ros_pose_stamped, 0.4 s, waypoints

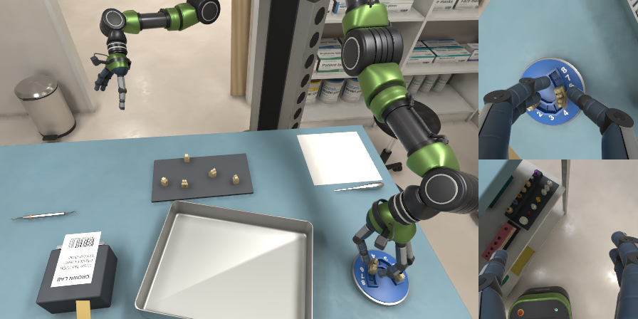R 582 -230 41, 49 0 -87, -2 -100 -1, 126, tips 0 -75 146, 12 74 147, -12 74 147. L 510 724 71, 26 22 -94, 4 -97 -22, 26, tips 0 19 145, 12 -18 146, -12 -29 147. Base. Camera 923 680 703, -50 -44 -75, -69 73 3
right_pose: {position: {x: 0.5817, y: -0.2298, z: 0.0405}, orientation: {x: -0.968, y: 0.011, z: -0.252, w: 0.004}}
right_gripper: {position: 0.1261}
right_thumb: {thumb_x: 0.0000, thumb_y: -0.0748, thumb_z: 0.1456}
right_index: {index_x: 0.0115, index_y: 0.0736, index_z: 0.1467}
right_middle: {middle_x: -0.0115, middle_y: 0.0736, middle_z: 0.1467}
left_pose: {position: {x: 0.5095, y: 0.7244, z: 0.0706}, orientation: {x: -0.985, y: -0.004, z: -0.130, w: 0.112}}
left_gripper: {position: 0.0256}
left_thumb: {thumb_x: 0.0000, thumb_y: 0.0190, thumb_z: 0.1454}
left_index: {index_x: 0.0115, index_y: -0.0181, index_z: 0.1464}
left_middle: {middle_x: -0.0115, middle_y: -0.0293, middle_z: 0.1465}
base: {forward: 0.0000, left: 0.0000, turn_left: 0.000}

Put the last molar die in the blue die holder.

right_pose: {position: {x: 0.5817, y: -0.2300, z: 0.0405}, orientation: {x: -0.968, y: 0.012, z: -0.252, w: 0.005}}
left_pose: {position: {x: 0.5443, y: 0.6565, z: 0.1116}, orientation: {x: -0.984, y: -0.068, z: -0.139, w: 0.094}}
left_gripper: {position: 0.0255}
left_thumb: {thumb_x: 0.0000, thumb_y: 0.0188, thumb_z: 0.1453}
left_index: {index_x: 0.0115, index_y: -0.0176, index_z: 0.1463}
left_middle: {middle_x: -0.0115, middle_y: -0.0294, middle_z: 0.1466}
base: {forward: 0.0001, left: 0.0002, turn_left: 0.000}
